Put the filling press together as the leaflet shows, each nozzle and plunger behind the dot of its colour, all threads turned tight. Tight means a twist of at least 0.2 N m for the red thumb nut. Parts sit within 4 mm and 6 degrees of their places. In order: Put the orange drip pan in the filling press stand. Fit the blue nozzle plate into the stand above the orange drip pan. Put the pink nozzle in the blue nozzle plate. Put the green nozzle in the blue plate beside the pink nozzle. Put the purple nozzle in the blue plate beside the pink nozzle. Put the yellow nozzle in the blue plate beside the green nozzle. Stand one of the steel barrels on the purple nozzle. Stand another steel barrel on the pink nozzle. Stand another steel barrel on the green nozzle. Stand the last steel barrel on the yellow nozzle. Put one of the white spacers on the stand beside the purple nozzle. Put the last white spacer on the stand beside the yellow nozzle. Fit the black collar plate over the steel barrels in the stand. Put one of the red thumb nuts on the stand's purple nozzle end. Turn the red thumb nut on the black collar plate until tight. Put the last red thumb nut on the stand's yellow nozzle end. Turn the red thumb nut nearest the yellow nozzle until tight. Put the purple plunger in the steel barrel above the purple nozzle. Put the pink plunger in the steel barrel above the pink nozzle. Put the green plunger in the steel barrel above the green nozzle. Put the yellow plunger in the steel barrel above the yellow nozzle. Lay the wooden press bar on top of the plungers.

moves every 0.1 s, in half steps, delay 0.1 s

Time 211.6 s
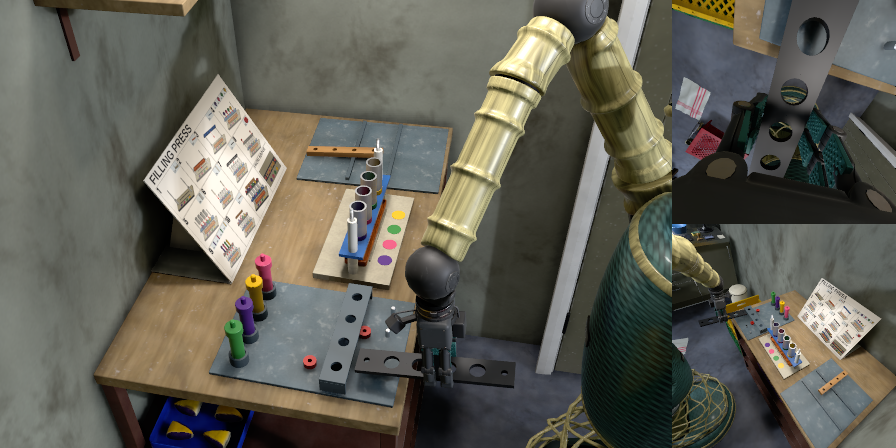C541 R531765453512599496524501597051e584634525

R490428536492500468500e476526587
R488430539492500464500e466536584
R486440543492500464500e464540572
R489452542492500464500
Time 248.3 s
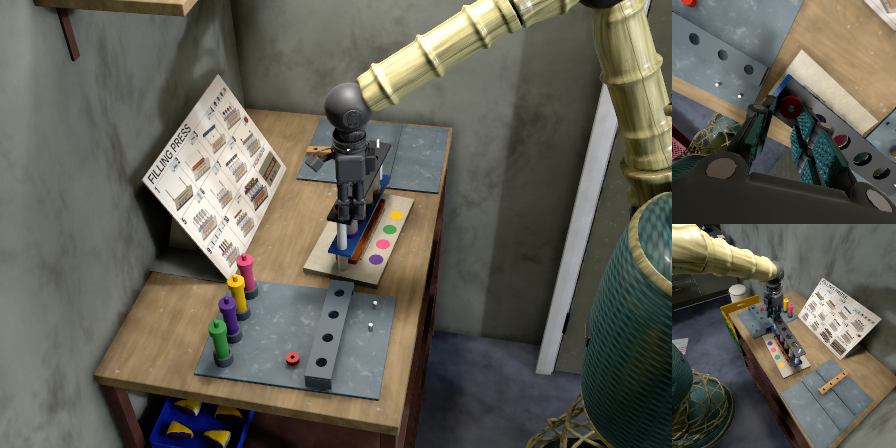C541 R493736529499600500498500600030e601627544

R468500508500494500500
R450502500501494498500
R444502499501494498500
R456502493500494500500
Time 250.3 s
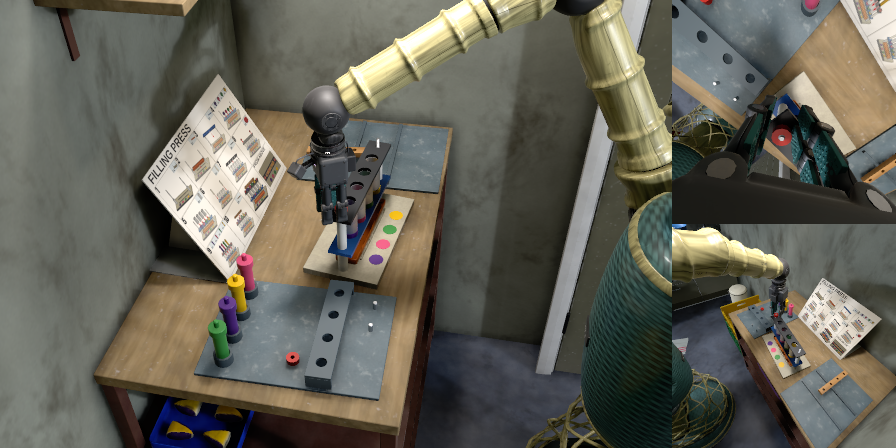C541 R484736527500600500475500597031e592632549

R556498510498496499500
R542498515500496500500
R520498518501494498500
R493498512499494497500
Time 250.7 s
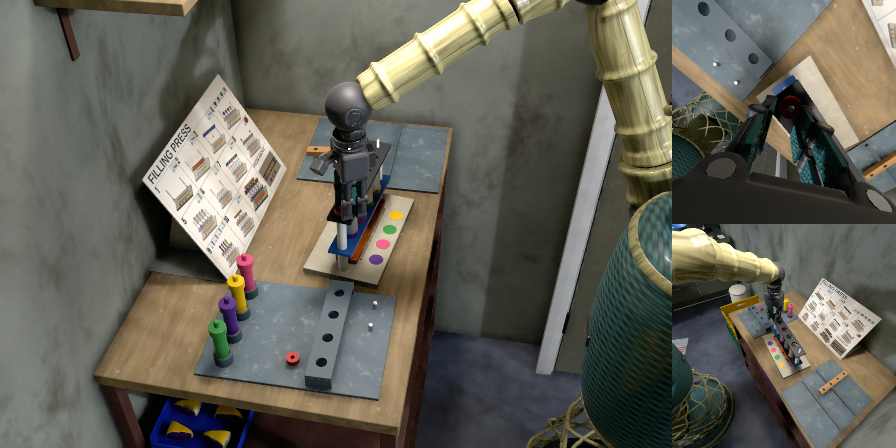C541 R494736530499600500470500595030e601629552

R466502500498494499500
R452502488500494500500
R448500483502494501500
R458500480500494500500
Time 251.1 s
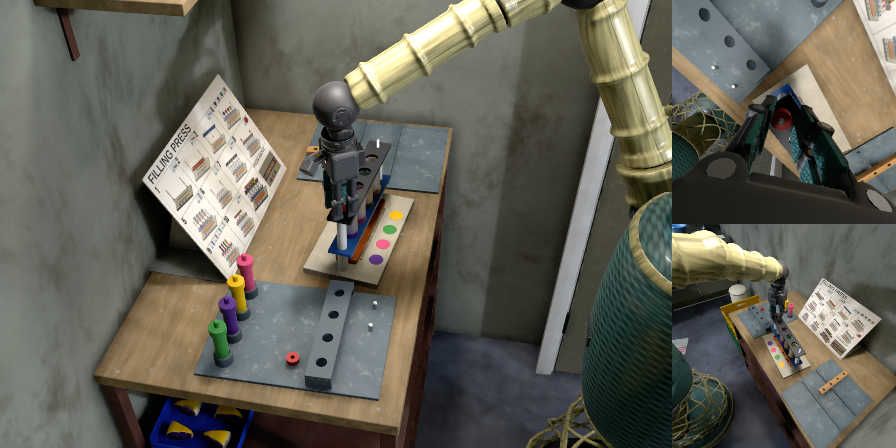C541 R487736530500600499465501594031e596632553

R482500479500494500500
R510500485502494501500
R534498500501494503500
R547498514499494502500
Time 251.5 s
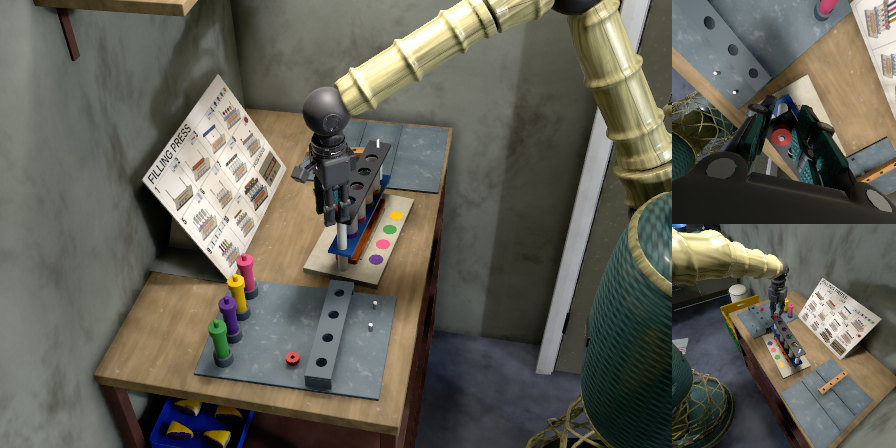C541 R484737527500600500462500592031e592633551

R554498518498496499500
R542498520500496500500
R517498518501494498500
R490498510499494497500e490512519
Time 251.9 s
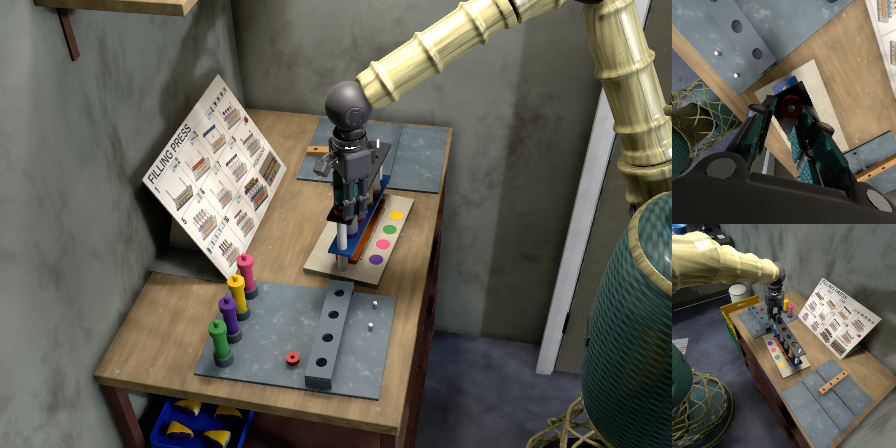C541 R494737531499600500457500590030e601630555

R466502496498494499500
R455502483500494500500
R451500476502494501500
R461500475500494500500
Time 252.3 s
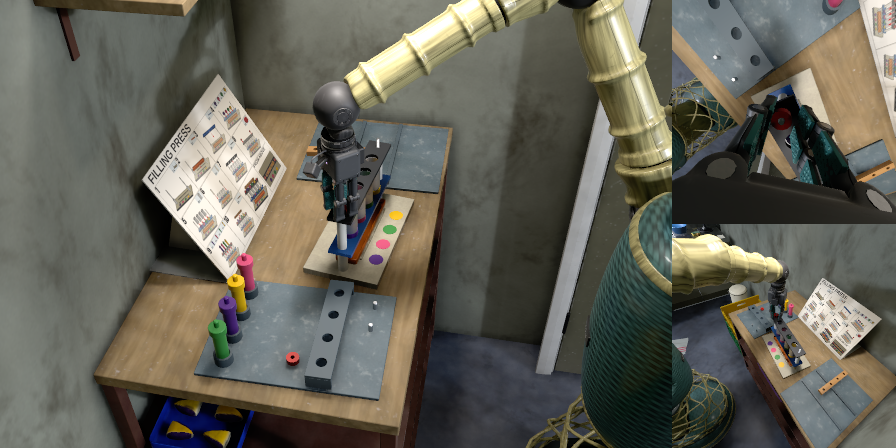C541 R487736529500600499453501588031e596633557

R487500477500494500500
R513500489502494501500
R534498504501494503500
R544498519499496502500
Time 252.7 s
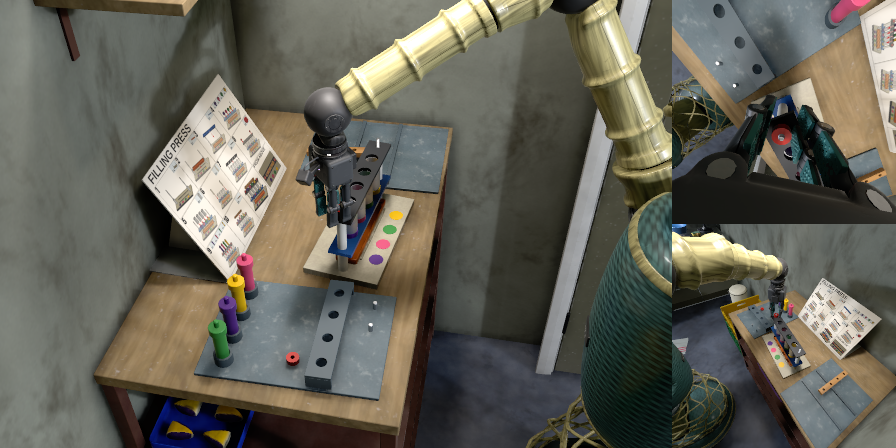C541 R485737526500600500449500586031e592634554

R550498525498496499500
R539498525499494497500
R514498521499494497500
R488500510500494500500
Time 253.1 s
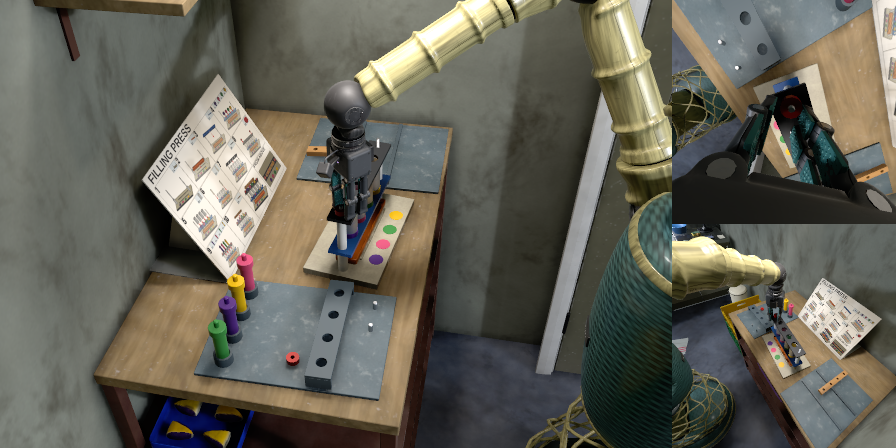C541 R493737532500600500445500583030e600632560

R468502492500494500500
R459500476501494498500
R452500470500496500500
R466500470500494500500
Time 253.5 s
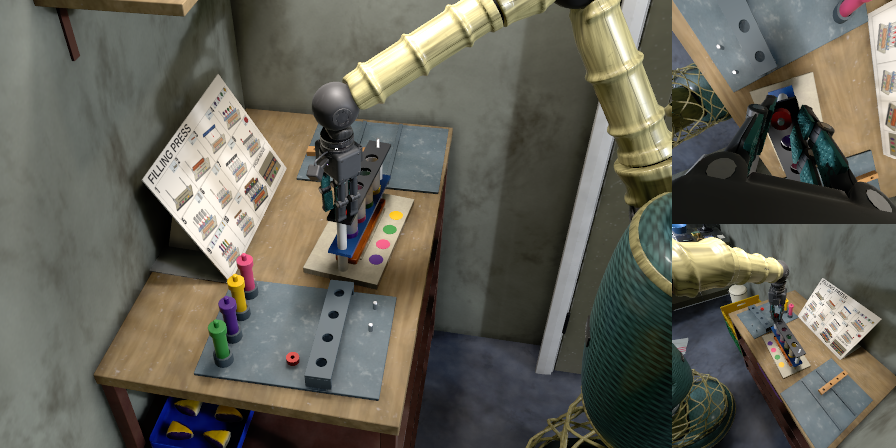C541 R487736529501600499441501581031e595634559

R490500476501494503500
R513500489501494503500
R532498508500494500500e526494523
R540500526500494500500
